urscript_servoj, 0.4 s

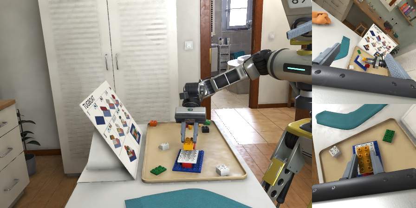R joints 52 42 -56 106 -112 57 -3, 514 -76 890, 41 59 -70, 82 -58 0, 30. L joints 31 89 22 139 -83 63 61, 360 232 1216, 84 -41 -36, -25 -87 42, 110. Torso joints 358. Base. Camera 935 713 1263, -35 -90 -26, -93 37 -5
servoj([0.9150, 0.7377, -0.9726, 1.8424, -1.9576, 0.9964, -0.0529]) # right
rq_move(184) # right
servoj([0.5436, 1.5586, 0.3827, 2.4190, -1.4520, 1.1074, 1.0579]) # left
rq_move(0) # left
set_torso([0.358])
set_base([0.000, 0.000, 0.0000])

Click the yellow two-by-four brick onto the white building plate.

servoj([0.9072, 0.7383, -0.9744, 1.8411, -1.9640, 0.9901, -0.0521]) # right
rq_move(255) # right
set_base([0.000, 0.000, 0.0003])
